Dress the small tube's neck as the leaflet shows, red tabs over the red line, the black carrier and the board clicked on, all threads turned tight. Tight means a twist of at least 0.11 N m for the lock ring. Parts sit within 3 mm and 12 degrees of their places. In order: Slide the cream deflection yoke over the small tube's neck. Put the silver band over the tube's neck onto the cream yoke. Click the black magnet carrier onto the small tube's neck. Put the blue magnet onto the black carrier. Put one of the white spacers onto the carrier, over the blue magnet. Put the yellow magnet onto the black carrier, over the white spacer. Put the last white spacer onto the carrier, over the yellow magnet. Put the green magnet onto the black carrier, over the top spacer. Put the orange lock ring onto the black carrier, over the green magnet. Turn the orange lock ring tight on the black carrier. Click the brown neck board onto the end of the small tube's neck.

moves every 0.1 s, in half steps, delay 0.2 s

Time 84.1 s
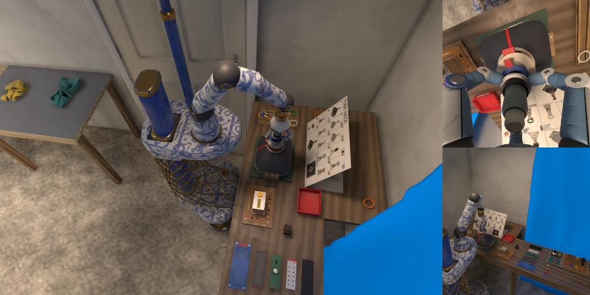C557 R545788445495600501587504549042t500470633i525514632m475514632e490670431

R500508500499500494500
R500508500t500502499i497498499m504499499
R500504500499500498500t500499500i499500500m501500500
Ri501501500m499500500
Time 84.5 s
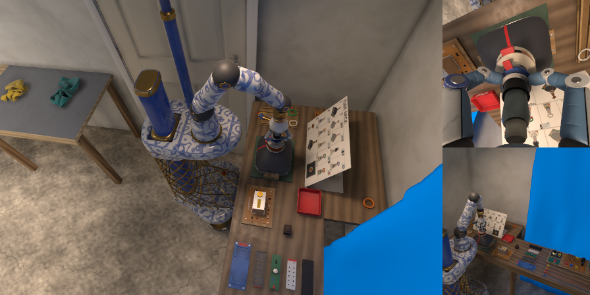C557 R545790445500600500587500549042t500470633i525514632m475514632e490670432

Rt500498500i501501500m499501500
Rt500498500i502501500m498501500
Rt500498501i502501501m498501501
hold
